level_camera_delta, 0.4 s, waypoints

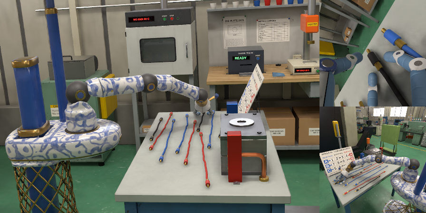R 210 661 2343, 11 56 82, -7 83 -56, 43, tips 0 -29 147, 27 15 146, -25 14 146. Base. Camera 1525, -2 26 97, 100 6 0

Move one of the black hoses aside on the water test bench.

R500467500500500500505t500499500i500502502m498502501 B500500500
